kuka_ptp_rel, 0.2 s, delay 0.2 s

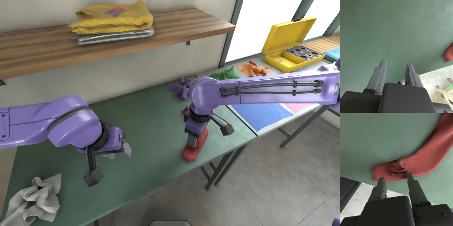R joints 134 30 54 115 -36 -79 32, 419 -91 65, 0 0 -100, 84 -55 0, 44. L joints 146 62 57 144 86 85 -127, 337 149 112, 20 -14 -97, 4 -99 15, 41. Torso joints 605. Base. Head 0 48. Camera 129 0 519, 67 0 -74, 0 -100 0

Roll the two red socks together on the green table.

R: PTP_REL {A1 0.04, A2 -0.11, A3 -0.02, A4 0.07, A5 -0.18, A6 0.18, A7 0.21}
L: PTP_REL {A1 0.03, A2 0.11, A3 -0.04, A4 0.04, A5 -0.04, A6 0.03, A7 -0.06}
